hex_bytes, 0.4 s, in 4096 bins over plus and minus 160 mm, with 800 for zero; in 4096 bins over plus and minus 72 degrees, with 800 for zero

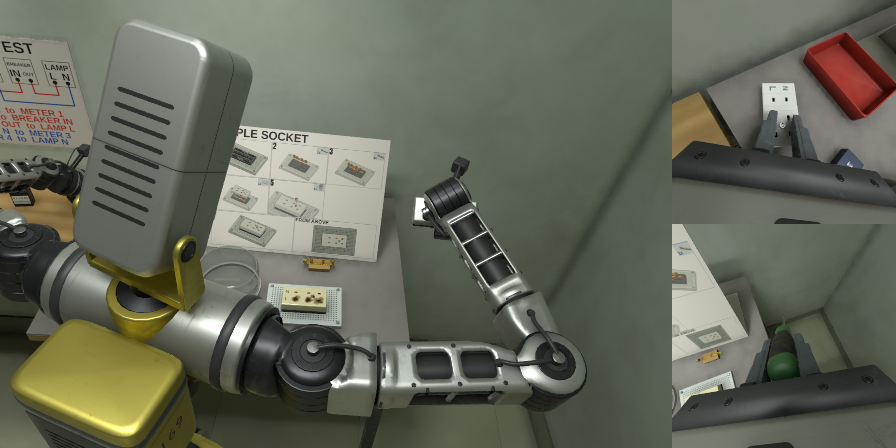R 268 669 745, 23 77 60, 97 -14 -19, 29. L -497 890 1016, 51 71 49, 70 0 -72, 20. Base. Camera 925, 6 68 73, 100 -8 0

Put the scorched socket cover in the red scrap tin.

800800800800800800FFF96899272C7D77D9845582800800800
